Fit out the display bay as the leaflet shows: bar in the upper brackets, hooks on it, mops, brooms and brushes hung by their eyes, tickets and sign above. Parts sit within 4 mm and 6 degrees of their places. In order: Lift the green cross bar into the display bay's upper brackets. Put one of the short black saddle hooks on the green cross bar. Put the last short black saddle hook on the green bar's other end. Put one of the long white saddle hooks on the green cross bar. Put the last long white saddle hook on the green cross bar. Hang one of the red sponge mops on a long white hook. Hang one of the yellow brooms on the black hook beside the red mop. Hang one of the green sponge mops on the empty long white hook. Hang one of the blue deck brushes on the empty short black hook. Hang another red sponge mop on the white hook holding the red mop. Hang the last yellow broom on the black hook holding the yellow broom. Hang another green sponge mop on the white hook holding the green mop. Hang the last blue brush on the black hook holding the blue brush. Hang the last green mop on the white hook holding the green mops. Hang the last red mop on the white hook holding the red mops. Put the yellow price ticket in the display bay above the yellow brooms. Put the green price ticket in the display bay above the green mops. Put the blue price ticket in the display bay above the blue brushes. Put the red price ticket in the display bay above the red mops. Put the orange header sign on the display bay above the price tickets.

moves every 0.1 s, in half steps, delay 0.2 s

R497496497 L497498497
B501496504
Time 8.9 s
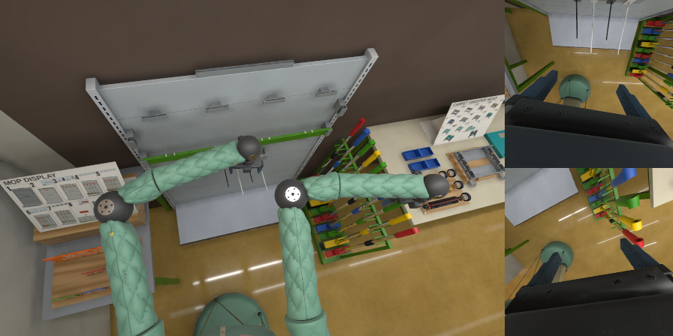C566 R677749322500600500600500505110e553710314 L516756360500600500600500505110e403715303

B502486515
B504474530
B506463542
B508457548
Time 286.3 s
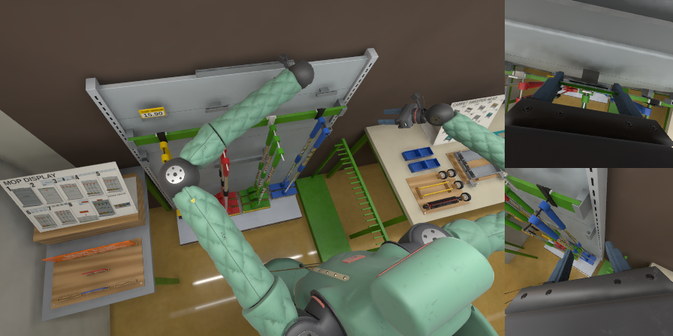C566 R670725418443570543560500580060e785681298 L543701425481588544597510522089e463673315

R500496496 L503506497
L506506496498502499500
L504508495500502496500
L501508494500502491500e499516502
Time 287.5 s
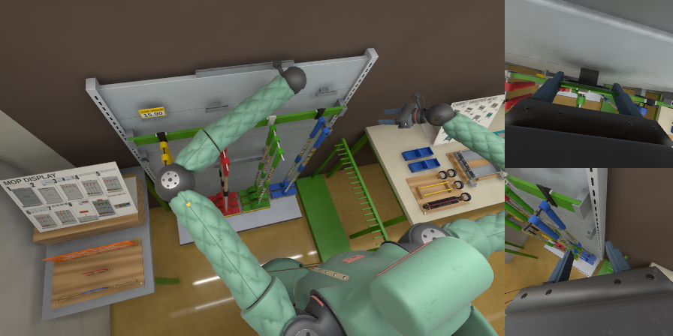C566 R670725418443570543560500580060e785681297 L543706425489588546598500522089e459680313

hold
hold
L499498493
L500488491
L502474486
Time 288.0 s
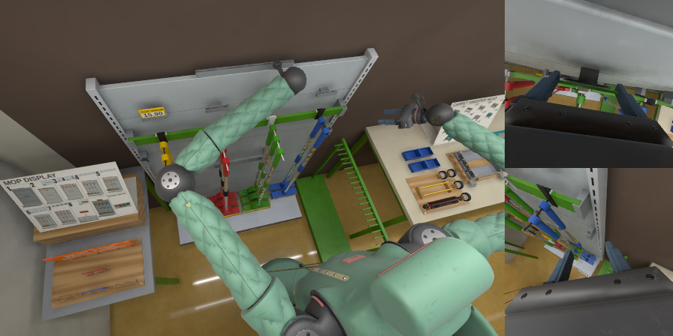C566 R670725418443570543560500580060e785681297 L543706425489588546598500522102e459680313

L499458473
L493446457
L476456445
L454482437e459496460
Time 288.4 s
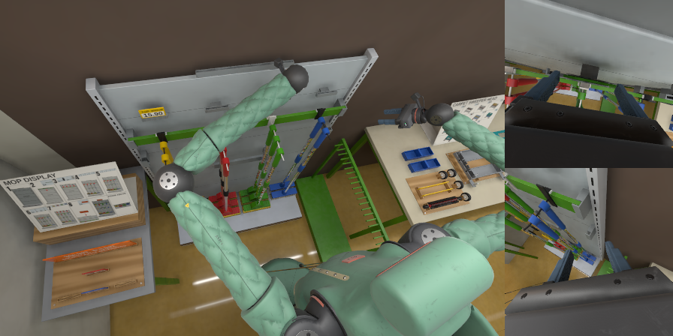C566 R670725418443570543560500580060e785681297 L543699420489588545598500522102e457677311

L432510432
L418524428
L416532427
L415530427e438528424
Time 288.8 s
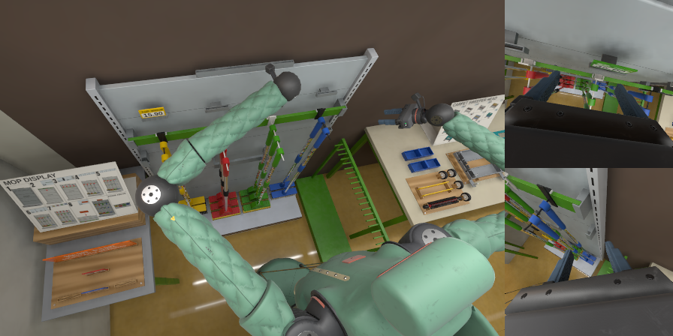C566 R670725417443570543560500580060e785681297 L533699409489588546598500522102e448676302

L416532427e441528421
L416530427e446524419
L416530427
L415530427500500500500
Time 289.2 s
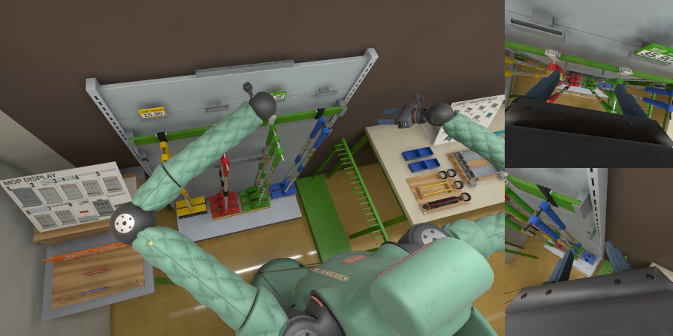C566 R670725418443570543560500580060e785681297 L515706394490588546598500522102e433682285

L415532427
L413532426e461526406
L415532427e464520400
L415530427
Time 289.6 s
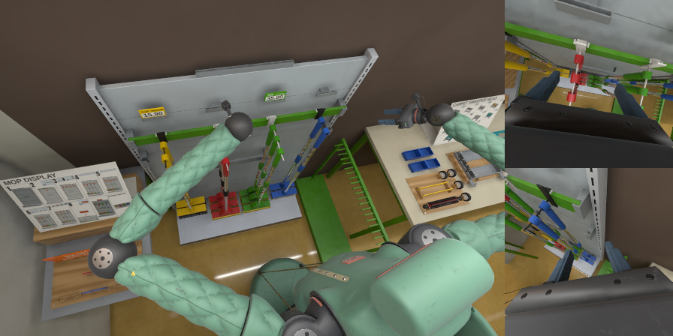C566 R670725418443570543560500580060e785681297 L495714378490588546598500522102e419690259

L413530426
L415530427
L415532425e482516393
L413532426e487512391
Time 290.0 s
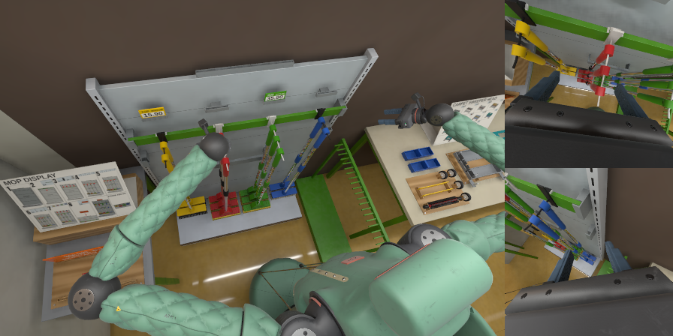C566 R670725418443570543560500580060e785682297 L477721364490588546598500522102e413694235

L415532427e493510394
L415534427
L415530427
L413532426
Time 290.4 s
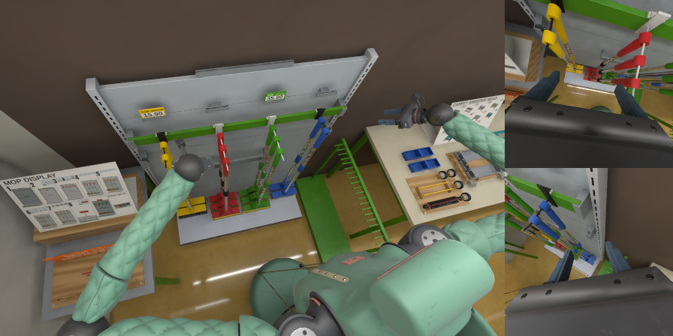C566 R670725418443570543560500580060e785681298 L461727351490588546598500522102e411696217

L415530427
L415532427
L417534426
L417536426
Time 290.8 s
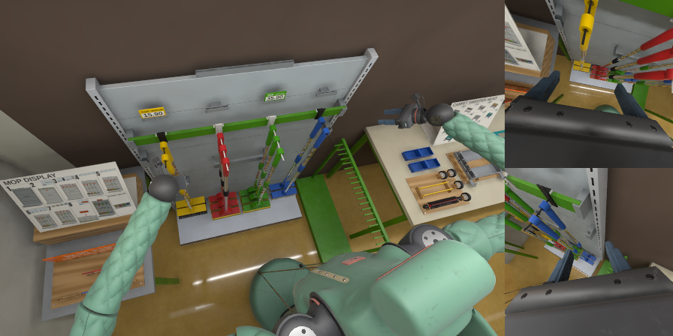C566 R670725418443570543560500580060e784681298 L443734336490588546598500522102e412697193

L418540424
L420540425
L422544425
L425546427
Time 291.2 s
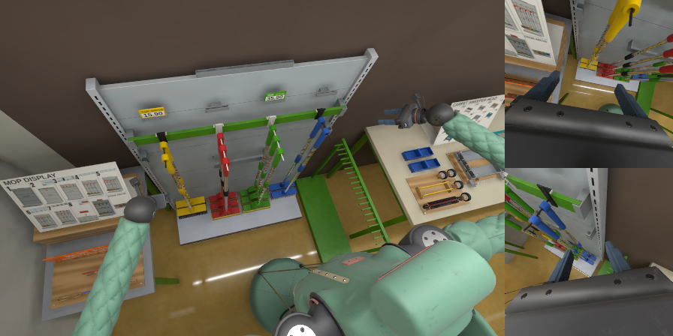C566 R670725418443570543560500580060e784681298 L423743320490588546598500522102e417697169

L424548424
L427550423
L431554423e526494448
L435554425e521498453
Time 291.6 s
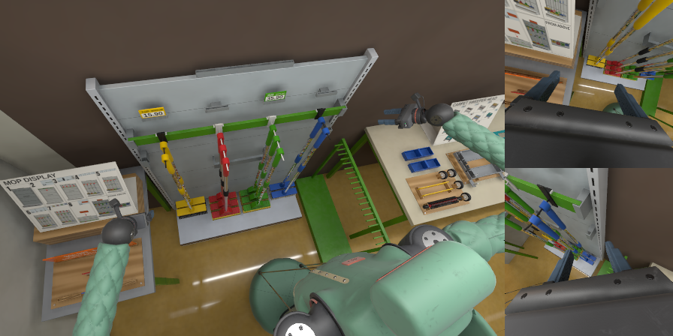C566 R670725418443570543560500580060e784681298 L407754305490588546598500522102e423694154

L437556426e521496459
L436558423e519492463
L440562425e516494470
L443562426e514494478
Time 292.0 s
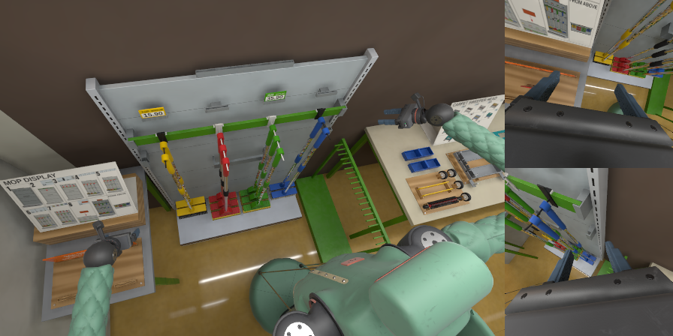C566 R670724417443570543560500580060e784682298 L393766289490588546598500522102e428693144

L444566424e512498479
L446568425
L446570425
L447568423
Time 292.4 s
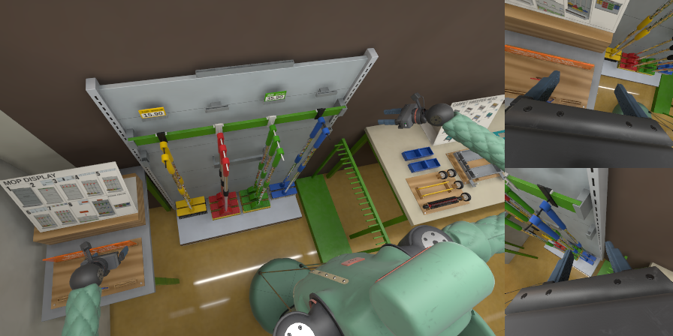C566 R670725417443570543560500580060e784682299 L381780274490588546598500522102e431692138

L449568424
L450566427
L448570426
L448568426
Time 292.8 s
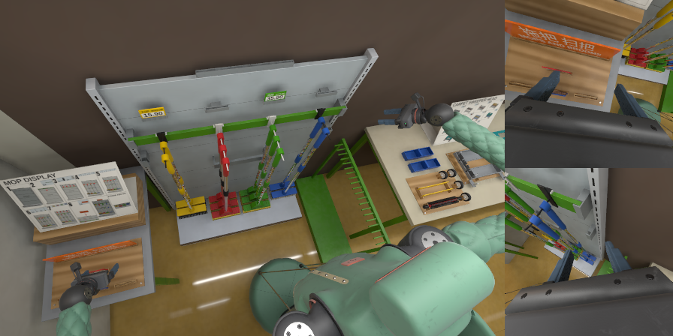C566 R670725417443570543560500580060e784682299 L369795259490588546598500522102e432691137

L450566427
L451564430
L456556436
L466544450
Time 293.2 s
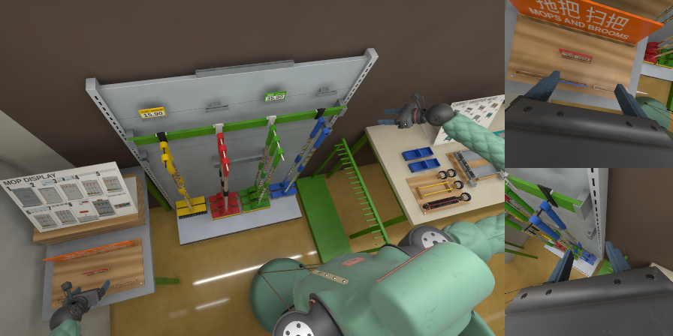C566 R670725417443570543560500580060e784682299 L357810244490588546598500522102e431692139

L479526469
L490514482
hold
L502498496
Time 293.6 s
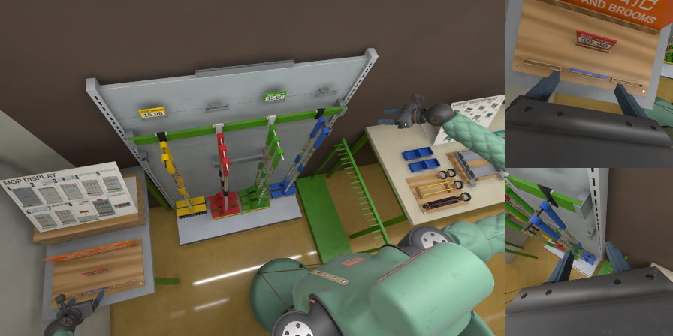C566 R670724417443570543560500580060e784682299 L351818237490588546598500522102e430694141

hold
hold
L503496499
hold
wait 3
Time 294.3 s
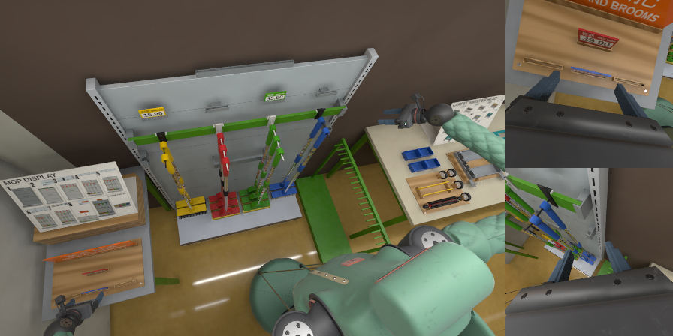C566 R670724417443570543560500580060e784682299 L351818237490588546598500522102e430694141

L506494501
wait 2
L504498502
L505506509
L504520515
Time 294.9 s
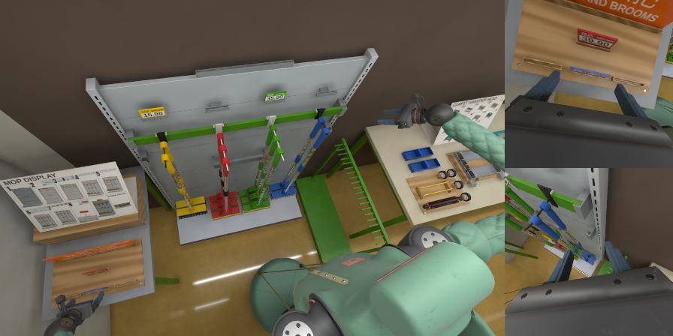C566 R670724417443570543560500580060e784682299 L352818237490588546598500522102e430694141

L502540525
L499554532
L496550529
L497538521
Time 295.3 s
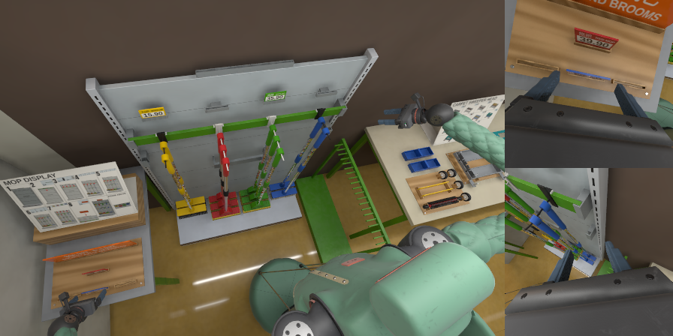C566 R670724417443570543560500580060e784682299 L352824241490588546598500522102e426697147

L500518509
L503504503
hold
hold
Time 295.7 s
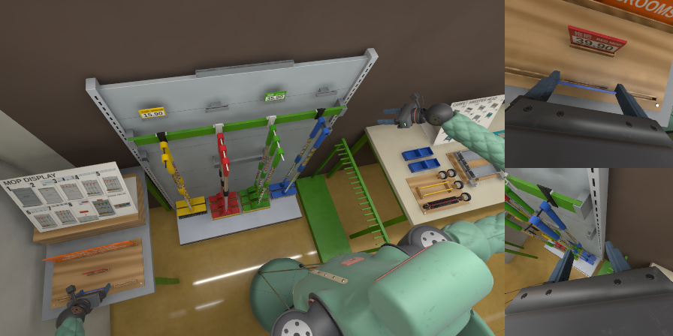C566 R670725418443570543560500580060e784681298 L351832245490588546598500522102e424700152

L500496500500500500460
L500498500500500500460
L502498501500500500460
L504498500500500500460
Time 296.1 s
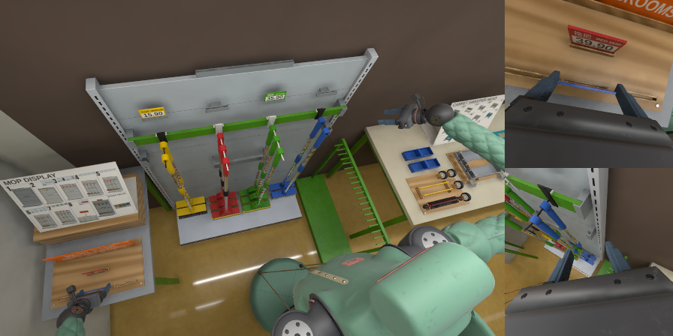C566 R670724417443570543560500580060e784682299 L351832245490588546598500522098e424700152

L504498500500500500490
L504498500500500500490
L504498500500500500490
hold
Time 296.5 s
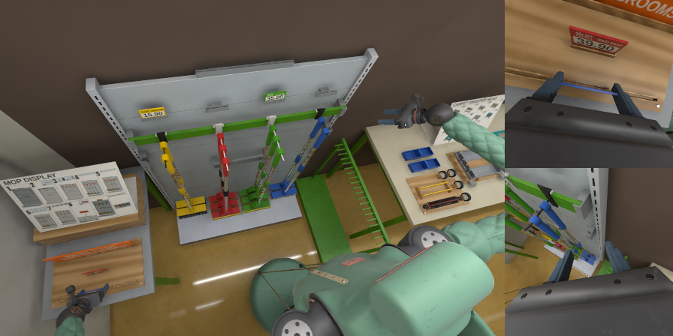C566 R670724417443570543560500580060e784681298 L351832245490588546598500522089e424700152

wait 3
L504480500
L506460501
L514430508
L523408521
L538400541e519482467
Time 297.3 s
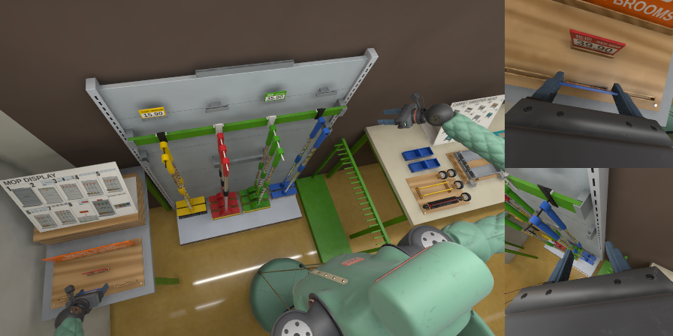C566 R670724417443570543560500580060e784681298 L351827245490588545598500522089e426698148

L555406562e515488476
L563410574e508492482
L565412575e504494491
L565410575e503496493
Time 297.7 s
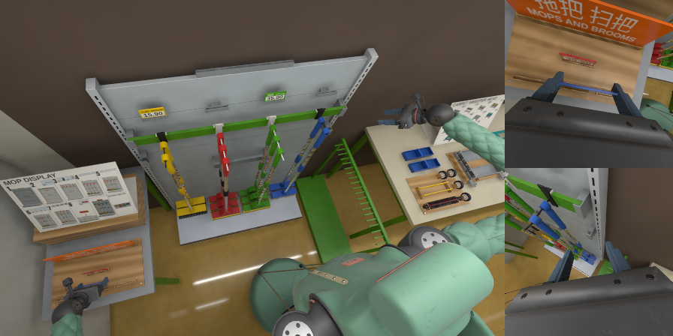C566 R670724417443570543560500580060e784682299 L360808255489588546597500522089e429694142

L567410576
L569408577
L569410575
L570410578
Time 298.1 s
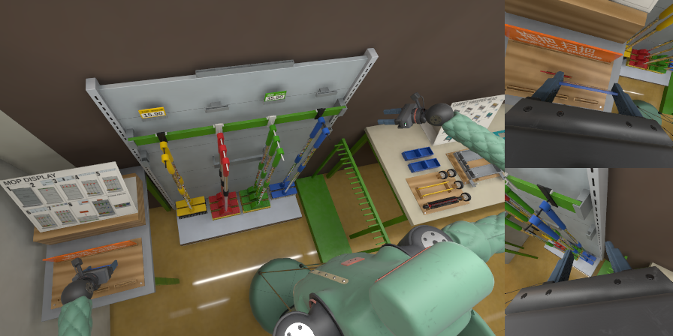C566 R670725418443570543560500580060e784682299 L374790271489588545597500522089e430693140

L572412578
L574418575
L576420574
L581424574
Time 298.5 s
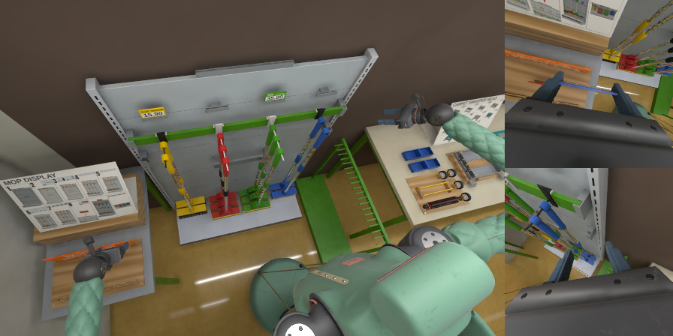C566 R670725418443570543560500580060e784682299 L389772287489588545597500522089e428693144

L585428573
L590434573
L594434573501500503500
L597438572
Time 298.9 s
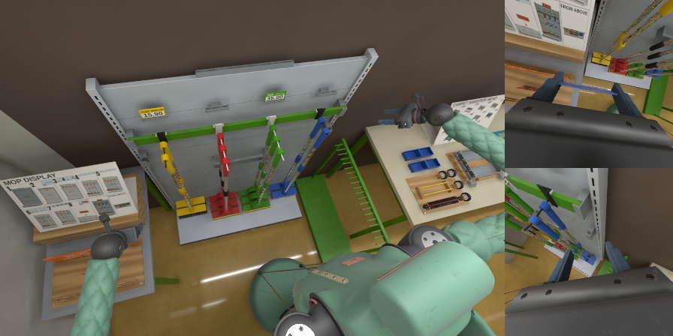C566 R670725418443570543560500580060e784682298 L406756302489588546597500522089e423695154

L599444568e466506581
L601450567e466502590
L606452567e467500597
L609458564499502502500
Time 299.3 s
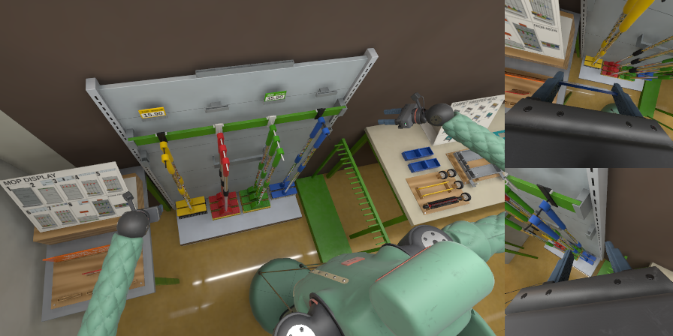C566 R670725418443570543560500580060e784681298 L426744317488588546597501523089e417696169

L607460564
L612464563
L611466561500500500500
L613466562e487492637
